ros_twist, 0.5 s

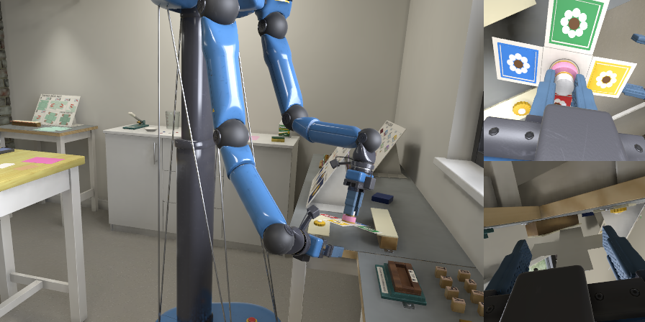R 428 -206 860, 31 88 -37, -94 33 0, 94. L 477 -61 926, -9 -26 -96, -31 -91 27, 25. Base. Camera 619 -1194 1318, -41 89 -22, 90 42 4

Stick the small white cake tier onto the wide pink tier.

right_twist: {linear: {x: 0.048, y: 0.136, z: -0.025}, angular: {x: 0.00, y: 0.00, z: 0.00}}
right_gripper: {position: 0.094}
left_twist: {linear: {x: 0.000, y: 0.001, z: -0.045}, angular: {x: 0.00, y: 0.00, z: 0.00}}
left_gripper: {position: 0.022}
cmd_vel: {linear: {x: 0.000, y: 0.000}, angular: {z: 0.000}}
